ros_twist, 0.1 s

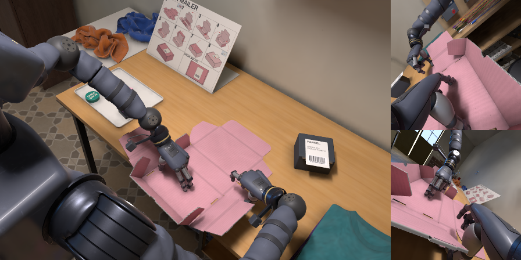R 534 -241 820, 16 39 -91, 32 85 42, 45, tips 15 5 118, 15 85 118, 6 44 74, -10 40 66, -22 39 60. L 465 -33 795, 1 -3 -100, 10 99 -3, 96, tips 15 12 123, 24 -106 124, 6 -107 125, -10 -40 66, -21 -39 59. Base. Camera -72 -449 1752, 58 37 -73, 57 -82 4

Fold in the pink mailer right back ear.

right_twist: {linear: {x: 0.007, y: 0.031, z: 0.071}, angular: {x: 0.00, y: 0.00, z: 0.00}}
right_gripper: {position: 0.029}
right_thumb: {thumb_x: 0.000, thumb_y: 0.000, thumb_z: 0.000}
right_index: {index_x: 0.000, index_y: 0.000, index_z: 0.000}
right_middle: {middle_x: 0.000, middle_y: 0.000, middle_z: 0.000}
right_ring: {ring_x: 0.000, ring_y: 0.000, ring_z: 0.000}
right_little: {little_x: 0.000, little_y: 0.000, little_z: 0.000}
left_twist: {linear: {x: 0.000, y: 0.000, z: 0.000}, angular: {x: 0.00, y: 0.00, z: 0.00}}
left_gripper: {position: 0.088}
left_thumb: {thumb_x: 0.000, thumb_y: 0.011, thumb_z: -0.003}
left_index: {index_x: 0.000, index_y: 0.000, index_z: 0.000}
left_middle: {middle_x: 0.000, middle_y: 0.000, middle_z: 0.000}
left_ring: {ring_x: 0.000, ring_y: 0.000, ring_z: 0.000}
left_little: {little_x: 0.000, little_y: 0.000, little_z: 0.000}
cmd_vel: {linear: {x: 0.000, y: 0.000}, angular: {z: 0.00}}
